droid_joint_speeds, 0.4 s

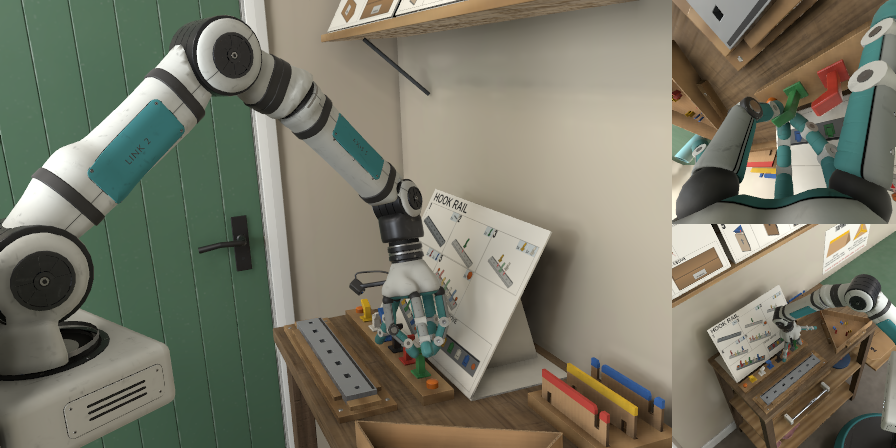R joints 10 44 91 -21 53 34, 600 -170 71, -15 -27 -95, 86 -51 0, 15, tips 0 -15 147, 111 -36 131, 9 13 147, -9 13 148, -110 -35 132. Torso joints 774. Base. Camera -217 -756 548, 71 66 -24, 67 -74 -7

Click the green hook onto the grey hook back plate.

[-0.01, -0.08, 0.05, -0.02, 0.00, -0.11, 1.00, 0.000, 0.010, -0.008, -0.025, 0.007, 0.023, -0.008, -0.008, -0.006, 0.006, -0.008, -0.006, 0.028, 0.009, 0.023, 0.000, 0.000, 0.000, 0.000]
